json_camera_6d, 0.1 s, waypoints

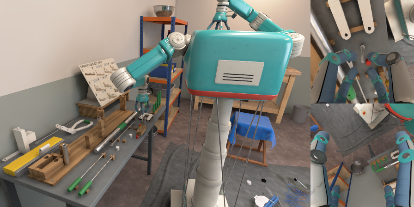R 383 -421 1102, -4 93 37, -99 -7 7, 126, tips 0 -73 123, 72 0 123, 0 72 123, -72 0 123. L -87 52 1191, -4 93 37, 98 -4 20, 28, tips 0 21 123, 21 0 123, 0 -21 123, -21 0 123. Base. Camera 584, 4 -93 -37
{"right": {"position": [0.383, -0.421, 1.102], "rotation": [-0.092, 0.366, -0.926, -0.995, -0.072, 0.070], "gripper": 0.126, "thumb": [0.000, -0.073, 0.123], "index": [0.072, 0.000, 0.123], "middle": [0.000, 0.072, 0.123], "ring": [-0.072, 0.000, 0.123]}, "left": {"position": [-0.087, 0.052, 1.191], "rotation": [-0.201, -0.370, 0.907, 0.979, -0.039, 0.201], "gripper": 0.028, "thumb": [0.000, 0.021, 0.123], "index": [0.021, 0.000, 0.123], "middle": [0.000, -0.021, 0.123], "ring": [-0.021, 0.000, 0.123]}, "base": [0.000, 0.000, 0.000]}

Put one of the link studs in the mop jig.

{"right": {"position": [0.383, -0.420, 1.102], "rotation": [-0.092, 0.367, -0.926, -0.995, -0.072, 0.070], "gripper": 0.126, "thumb": [0.000, -0.073, 0.123], "index": [0.072, 0.000, 0.123], "middle": [0.000, 0.072, 0.123], "ring": [-0.072, 0.000, 0.123]}, "left": {"position": [-0.088, 0.079, 1.202], "rotation": [-0.197, -0.365, 0.910, 0.980, -0.040, 0.196], "gripper": 0.028, "thumb": [0.000, 0.021, 0.123], "index": [0.021, 0.000, 0.123], "middle": [0.000, -0.020, 0.123], "ring": [-0.021, 0.000, 0.123]}, "base": [0.000, 0.000, 0.000]}
